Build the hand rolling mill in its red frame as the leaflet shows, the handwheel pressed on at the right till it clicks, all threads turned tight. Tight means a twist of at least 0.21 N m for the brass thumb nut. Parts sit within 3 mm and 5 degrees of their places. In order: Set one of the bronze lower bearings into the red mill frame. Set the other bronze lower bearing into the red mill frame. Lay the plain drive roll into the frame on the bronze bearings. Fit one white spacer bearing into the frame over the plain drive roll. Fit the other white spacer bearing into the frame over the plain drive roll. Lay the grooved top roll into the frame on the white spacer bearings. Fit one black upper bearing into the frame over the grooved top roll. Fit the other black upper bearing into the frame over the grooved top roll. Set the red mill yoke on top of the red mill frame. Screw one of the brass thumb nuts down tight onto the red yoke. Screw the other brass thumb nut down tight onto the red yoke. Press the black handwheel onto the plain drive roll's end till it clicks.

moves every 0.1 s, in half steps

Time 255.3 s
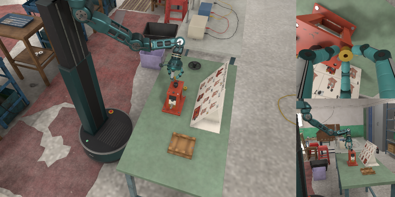C548 R539756523500600501527499596029t500477652i520511652m480511652e477695540

R494498501500398500500
R496500500499394498500
R496500500499394498500t500499500i501501501m499501500
R496502500500394500500t500498500i502501501
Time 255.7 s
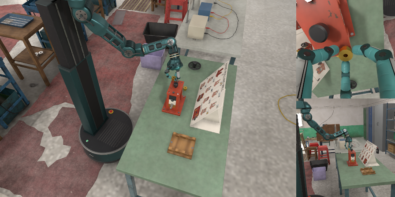C548 R539755523500600500460500592030t500476652i520512651m480512652e465708540

R496502500502394499500
R494502499502398499500t500502501i499499501m501499501
R494502499499420498500t500504501i497498501m503498501
R497502499499448498500i496498500
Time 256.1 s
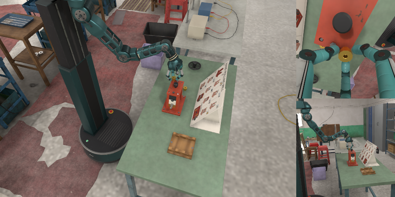C548 R539756523500600500408500539029t500478653i520511653m480511653e458714536

R497502502502474499500t500505500i495497500m504497500
Rt500505498i494497497m506497497
Rt500509496i489493494m511493494
R497502502500500500500t500512494i485491492m515491492
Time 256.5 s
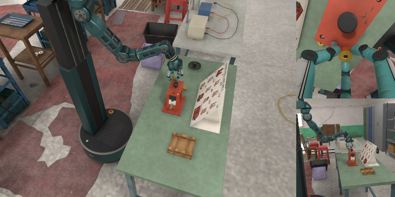C548 R539756523500600501406500533024t500480652i517510652m482510652e457715536

R497502502500504500500t500512494i485491492m515491492
R496500500500522500500t500512494
R496500500500544500500t500512494i484491491m516491491
R497502502498572501500t500513494
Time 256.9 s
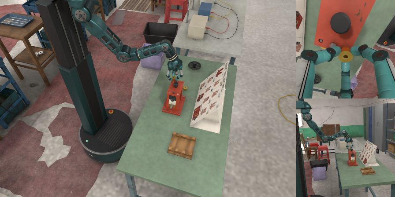C548 R539756523500600501412500548023t500481652i517510652m482510652e458714537

R497500502498594501500i484491491m517490491
R497500502500604500500t500514493i483490490m518490490
R497500502500606500500t500516493i481489489m520489489
R497500502498608501500t500516492i480489488
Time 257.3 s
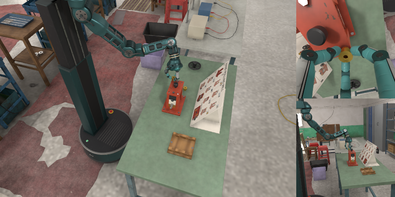C548 R539756523500600501466499594022t500481652i517510652m483510652e465708540

R497500502498606501500
R497498502498600501500
R496498500500594500500t500514493i482490490m518490490
R494498501500578500500t500507497i492495496m508495496
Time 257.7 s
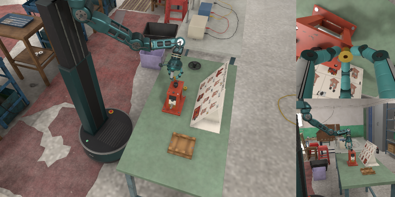C548 R539756523500600500546500589022t500481652i517510652m483510652e478695540

R493498500501558502500t500499500i499500500m500500501
R493496500501518502500t500499500i501500500m499501500
R493496500502476499500t500499500i501501500m498501500
R494498501502438499500t500498499i501501499m498501499
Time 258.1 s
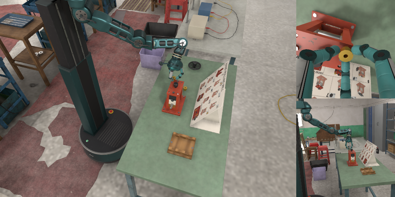C548 R539756523499600500548500588027t500478652i520511652m481511652e481690539

R494498501501412497500t500498500m498501500
R494498501501400497500t500498500i501501499
R494500501500396500500
R496500500500394500500t500499500i501501500m499501500
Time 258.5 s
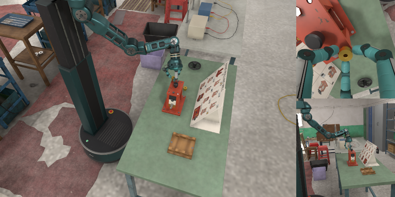C548 R539756523499600501477499597031t500476652i521512651m480512652e469704541

R496502500499394498500t500499500i501501501m498501500
R496502500499394498500t500499500
R496502500499394498500i501501501
R494502499501410497500t500504500i496498500m503498500
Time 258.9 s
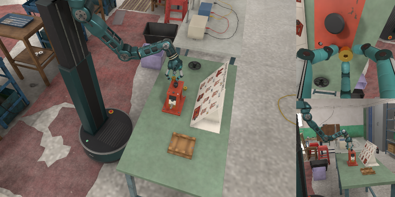C548 R539756523500600500415500553033t500475652i522513652m478513652e459713538

R496502500502438499500
R497502499500478500500
R497502499500520500500t500499500i496498500m503498500
R497502502500558500500t500501500i499499500m501499500
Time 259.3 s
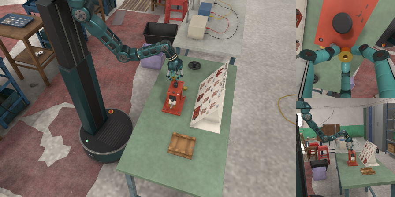C548 R539756523500600500413500548027t500478652i518510653m480511653e457714536

R497502502500588500500t500506497i492496496m509495496
R498500504500602500500t500513495i485492492m515491492
R498500501500606500500t500517492i480488488m520488488
R498498501498606501500
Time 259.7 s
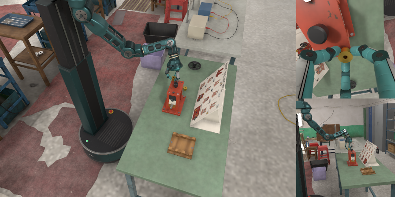C548 R539756523500600501459499591022t500480651i516509651m483510651e464709540

R498498501498606501500
R497498502498604501500
R496496500498598501500
R494496499500586500500t500509496i488493494m512493494
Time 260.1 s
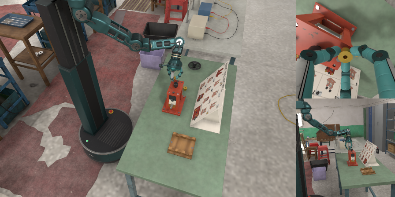C548 R539756523500600500540500592022t500480651i516509651m483510651e477696541

R493496500500566500500t500502499i498499499m502499499
R493494500501536502500t500499500i501500500m499500500
R493494500503494501500t500499500i501501500m499501500
R493496500502454499500t500498500i501501500m498501500
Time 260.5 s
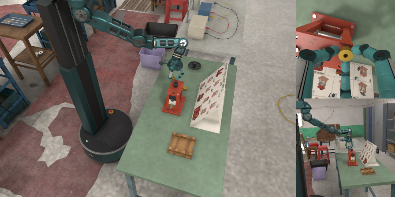C548 R539756523500600500552500585027t500478652i519511652m482511651e482688539

R492498503502422499500
R494498501500404500500t500498500i500500499
R494498501499396498500
R496500500499394498500t500500499
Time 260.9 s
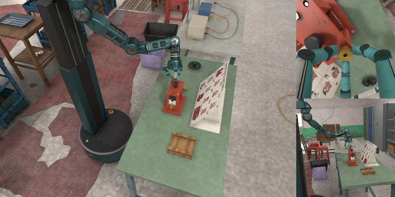C548 R539756523500600500494500600029t500476652i519511652m480511652e471703541

R496502500500394500500t500501500
R494502499500394500500
R496502500502394499500
R496502500501402497500t500501501i499499501m502499501
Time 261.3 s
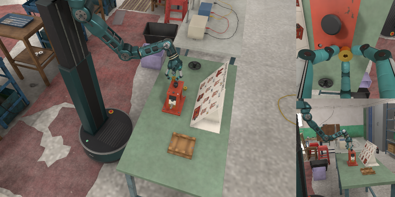C548 R539756523499600500420499559029t500477652i519511651m480511652e460712538

R497502499501426497500t500503501i498499501
R497502499499452498500t500504501i497498501m503498501
R496502500500478500500t500501499i499499499m502499499
Rt500507496i490494495m510494495
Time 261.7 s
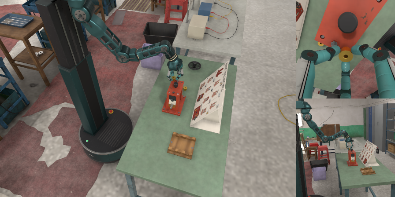C548 R539756523500600500405500533026t500479653i519511652m481511653e457715536

Rt500513493i483490490m518490490
Rt500516492i480488488m521488487
Rm520488488
Ri481489489
hold
R495498503
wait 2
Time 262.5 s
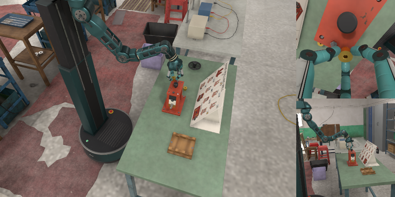C548 R539756523500600500406500533023t500480651i517510651m482510652e457715536

R494500501500520500500
R494500501500546500500t500513494i484491491m518489490
R495500503500574500500t500515493i482490490m520488489
R495500503500596500500
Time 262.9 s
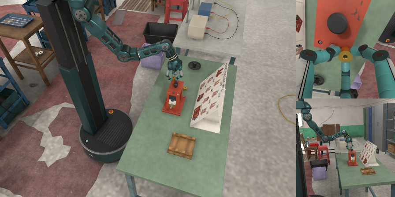C548 R539756523500600501415500553023t500480651i517510651m483510652e458713538

R495500503498606501500m519488489
R495500503498606501500
R494500501498606501500
R494498501499606503500
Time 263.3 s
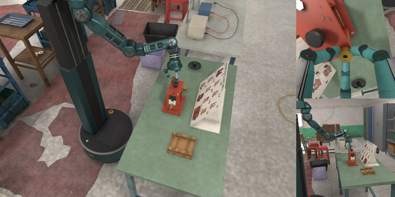C548 R539756523501600501485499599023t500480651i517510651m483510652e468706541

R494498501499604503500
R494498501498598501500t500513494i485491491m516490490
R491496501498580501500t500505498i493496497m507495497
R491496501500554500500t500499500i500500501m499500500
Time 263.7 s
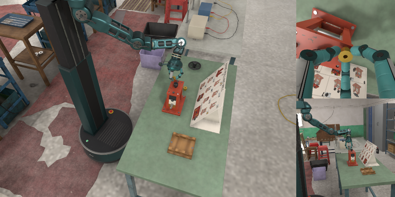C548 R539756523500600500552500586023t500480651i517510651m483510652e480691540

R491496501500514500500i501500500
R491496501500472500500t500498500i501501500m498501500
R492496503502434499500t500498500i501501499m498501500
R494498501502408499500
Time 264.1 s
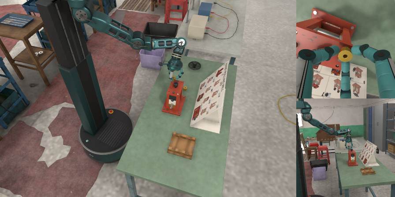C548 R539756523500600501539499592028t500477652i519511652m481511652e478694540

R494498501499396498500
R496498500499394498500i501501500m499501500
R494500499499394498500i502501500
R494502499500394500500
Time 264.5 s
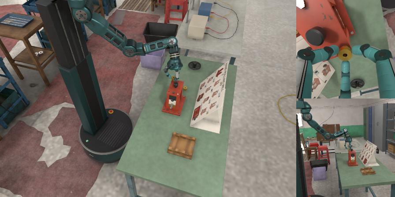C548 R539755523500600501464499593031t500476652i520512651m479512652e465708540

R496502500500394500500t500499500i502501501m499501500
R496502500499396498500t500500501i501500501m501500500
R494502499501416497500t500504501i498499501m503498501
R497502499501442497500i496498500
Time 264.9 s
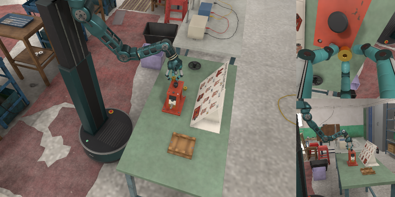C548 R539756523500600500411500546031t500476653i521512652m479512652e457714537

R498502501500486500500t500505500m504498500
R496504500500528500500t500502499i498499500m501499499
R494504501500566500500t500506497i495497497m507496496
R495502503501592502500t500512495i488493494m514492493
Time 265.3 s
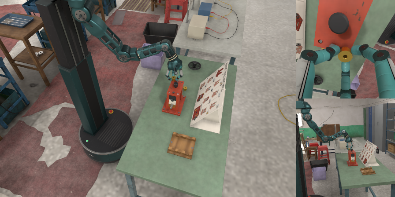C548 R539756523500600501418500557026t500478653i518510652m482511652e458714537

R497500502500604500500t500518491i482489489m520489489
R497500502498606501500t500519491i481489489m520488489
R496500500498606501500
R495498503498606501500
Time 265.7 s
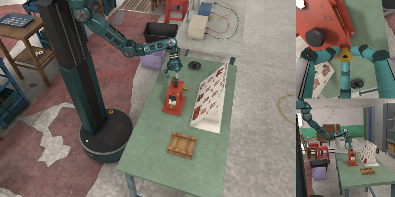C548 R539756523500600501482499598023t500480652i517510651m483510652e468706541

R494498501498602501500
R494498501501598502500t500517492i483490490m519489489
R491496501501584502500t500508497i491495496m509494496
R491496501498562501500t500499500i499500500m500500501
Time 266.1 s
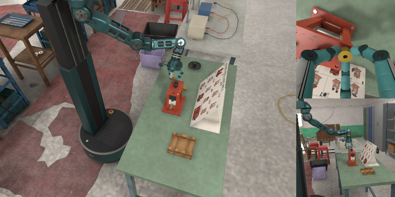C548 R539757523500600501550500587023t500480652i517510651m483510652e480692540

R491496501498522501500i501500500m499500500
R491496501500480500500t500499500i501501500m499501500
R491496501502440499500t500499499i501501499m498501499
R494496501502412499500t500498499i502501499m498501499
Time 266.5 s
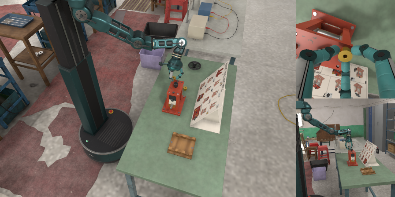C548 R539756523499600500542500591027t500477653i519511651m481511652e478694540

R494498501502398499500t500498500i502501500
R496500500499394498500i501500500
R494500499499394498500t500499500
R496500500499394498500t500499500i501501501m499501501
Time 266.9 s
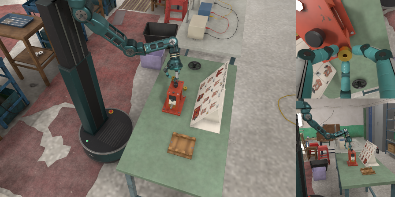C548 R539756523499600501467499595031t500475652i520512651m480512651e466707540

R496502500499394498500
R496502500500394500500i502501501m498501501
R496502498502410499500t500505500i497498500m503498500
R497502499501436497500i497498500m504498500
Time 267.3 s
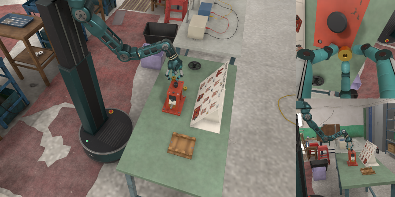C548 R539756523499600500412499547032t500476652i521512652m479512652e458714537

R496502500501464497500t500505500
R496502500500486500500t500499500i497498500m504498500
Rt500505498i496497498m505497498
Rt500511495i488493494m513492493
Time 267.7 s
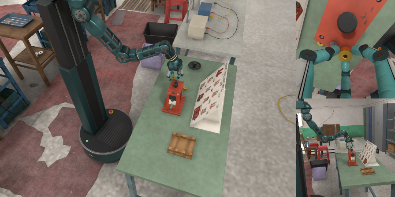C548 R539756523500600500405500533026t500478652i518510652m482511653e456715536

Rt500513494i487492493m514492492
hold
R497500502500504500500t500512495m514492493
R497500502500524500500i487492493m514492492
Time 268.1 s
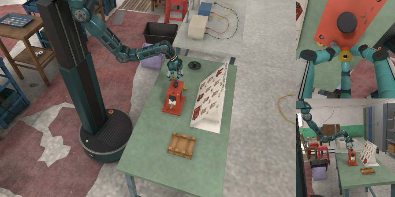C548 R539756523500600500406500534023t500480652i517510651m483510652e457715536

R496500500500548500500
R494500501500576500500t500513494m515491492
R495500503500596500500i486492492
R497500502498604501500t500514494i485491492m516490491
